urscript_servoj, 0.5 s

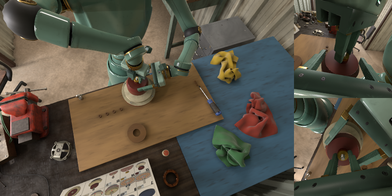R joints 126 7 -121 103 133 -70 147, 425 -6 188, 0 0 -100, 72 69 0, 29. L joints 42 30 -42 102 129 -77 -42, 426 4 177, -19 -94 -29, -98 19 0, 95. Torso joints 288. Base. Camera 770 -78 801, -36 13 -93, 34 94 0
servoj([2.1998, 0.1183, -2.1189, 1.7981, 2.3152, -1.2163, 2.5740]) # right
rq_move(188) # right
servoj([0.7269, 0.5231, -0.7325, 1.7749, 2.2454, -1.3372, -0.7363]) # left
rq_move(34) # left
set_torso([0.288])
set_base([0.000, 0.000, 0.0000])

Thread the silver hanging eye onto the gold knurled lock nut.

servoj([2.2032, 0.1199, -2.1169, 1.7981, 2.3206, -1.2201, 2.5728]) # right
rq_move(163) # right
servoj([0.7269, 0.5224, -0.7323, 1.7724, 2.2465, -1.3383, -0.7377]) # left
rq_move(0) # left
